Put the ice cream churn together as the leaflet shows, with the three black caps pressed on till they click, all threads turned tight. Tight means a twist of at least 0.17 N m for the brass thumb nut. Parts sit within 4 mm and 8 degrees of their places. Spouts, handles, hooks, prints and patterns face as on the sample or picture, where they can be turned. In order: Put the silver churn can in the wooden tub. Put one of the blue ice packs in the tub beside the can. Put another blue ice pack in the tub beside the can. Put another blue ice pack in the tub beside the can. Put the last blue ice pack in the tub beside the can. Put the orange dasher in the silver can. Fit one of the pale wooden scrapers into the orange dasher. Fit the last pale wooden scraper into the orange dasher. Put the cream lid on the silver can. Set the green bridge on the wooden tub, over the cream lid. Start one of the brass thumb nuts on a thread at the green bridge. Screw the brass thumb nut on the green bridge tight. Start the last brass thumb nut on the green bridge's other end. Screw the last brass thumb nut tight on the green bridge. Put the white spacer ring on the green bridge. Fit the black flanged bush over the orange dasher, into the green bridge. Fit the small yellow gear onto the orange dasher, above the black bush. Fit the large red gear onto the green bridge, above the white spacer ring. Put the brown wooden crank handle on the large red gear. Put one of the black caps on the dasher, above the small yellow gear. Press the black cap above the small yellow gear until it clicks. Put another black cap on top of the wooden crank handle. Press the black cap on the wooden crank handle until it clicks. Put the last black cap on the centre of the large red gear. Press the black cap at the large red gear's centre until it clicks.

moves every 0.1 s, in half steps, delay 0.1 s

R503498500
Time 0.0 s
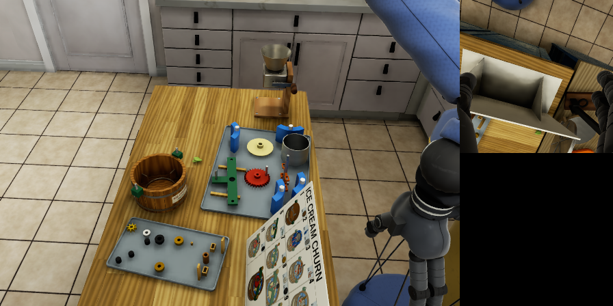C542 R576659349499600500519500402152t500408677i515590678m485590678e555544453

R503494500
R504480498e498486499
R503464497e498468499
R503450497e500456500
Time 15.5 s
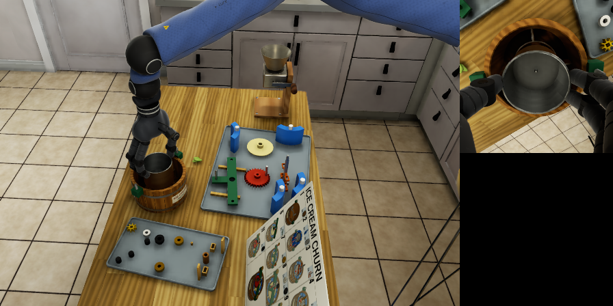C542 R450703466500600499431499427082t500446676i515551678m485550678e547581503

R503530497e490522487
R503522497e494522492
Re495518493
R503500497
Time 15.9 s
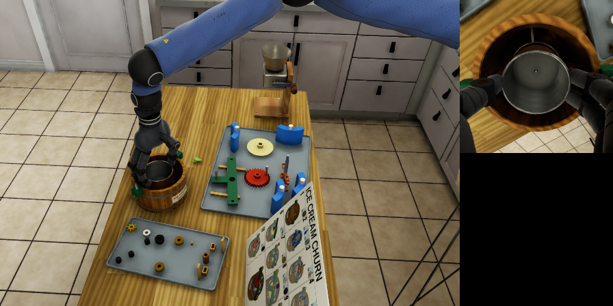C542 R450711466500600499431499427082t500446676i515551678m485550678e546585502

hold
hold
hold
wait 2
R501496496
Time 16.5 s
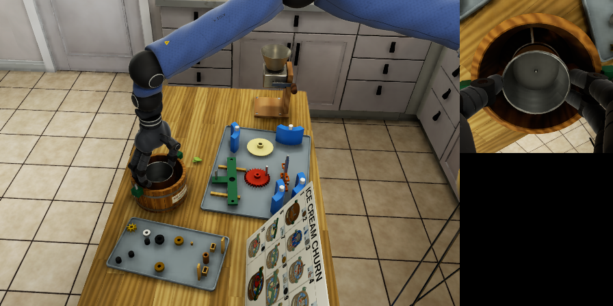C542 R450712466500600499431499427082t500446676i515551678m485550678e546585502

hold
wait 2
R501500498
R501504498
R504508498
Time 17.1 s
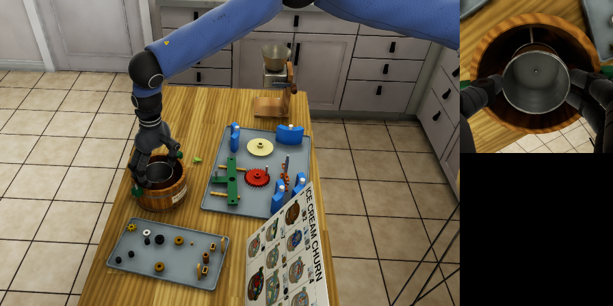C542 R449712466500600499431499427082t500446676i515551678m485550678e546586502

R504508498
R501508498
R501506498
R503496497
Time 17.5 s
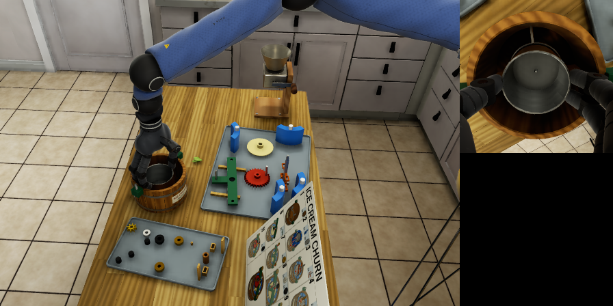C542 R449714466500600499431499427082t500446676i515551678m485550678e546587502

hold
hold
hold
hold
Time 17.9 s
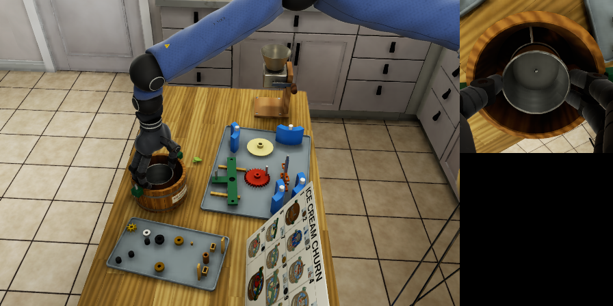C542 R449714466500600499431499427082t500446676i515551678m485550678e546587502

hold
Rt500516499i500487499m500487499
Rt500505500i500495500m500496500
Rt500499500i500501500m500501500
Rt500498500i500502500m500502500
Rt500497500i500504500m500504500
Rt500497500i500505500m500505500
Rt500497500i500506500m500507500
Rt500499500i500506500m500508500
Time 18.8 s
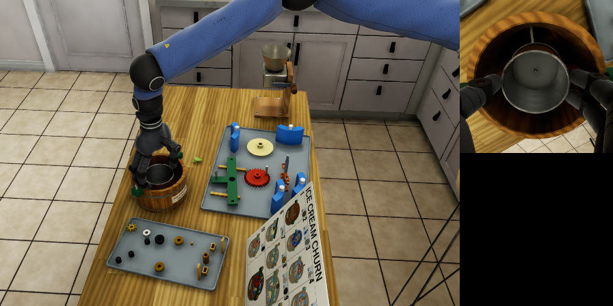C542 R450714466500600499431499427088t500442676i515553678m485552678e546587502

Ri500506500m500508499
Ri500506500m500508499
Ri500506500m500508499
R500486494i500506499m500508499
R500476494i500506499m500508499
Rm500508499
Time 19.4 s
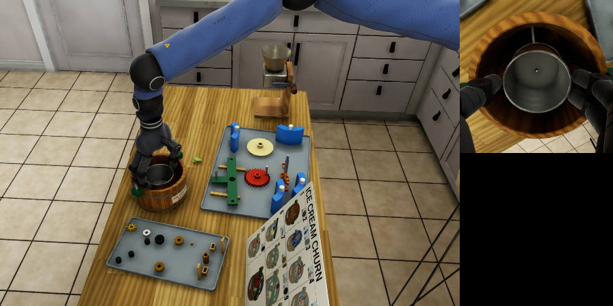C542 R450713466500600499431499427092t500442676i515557678m485556678e546587502

R501490496
Rm500504500
Ri500501500m500503500
R503492497t500504500i500497500m500498500
R507478498t500511500i500488500m500488500
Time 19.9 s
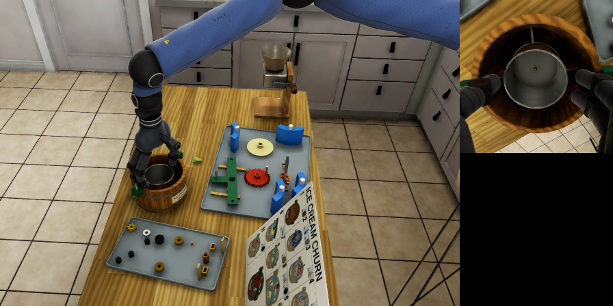C542 R450711466500600499431499427096t500441676i515560678m485560678e546585502

R516462503t500510500i500487500
R547452516500496500500t500508500i500487500m500487500
R579450530501492498500t500511500i500488500m500488500
R605460549501486498500t500511500i500488500m500488500e566460587
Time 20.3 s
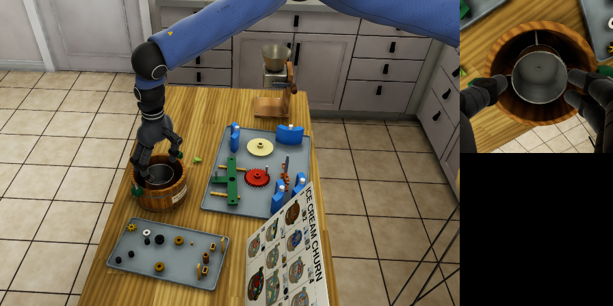C542 R454705467500600499432499427075t500451676i515549678m485549678e550581508

R616474564500482497500t500511500i500488500m500488500
R617486578500480497500t500512500i500488500m500488500
R611492585500480497500t500512500i500488500m500488500
R605498593500480497500t500512500i500488500m500489500e590490586
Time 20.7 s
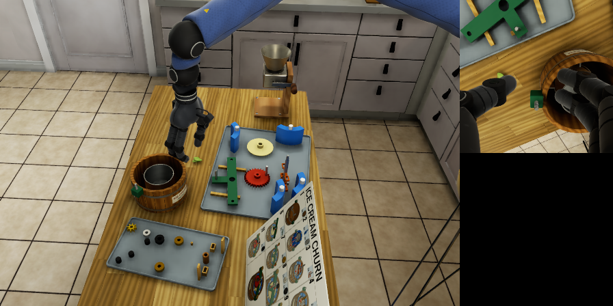C542 R476699480500600500442500419049t500464677i515535678m485535678e566574528

R598500601501480498500t500502500i500499500m500499500e592492580
R591504606501478498500t500508498i500494499m500494499e590500573
R582508611501480498500t500501500i500499500m500499500e587506565
R567512606501484498500t500508498i500493499m500494499e574510552
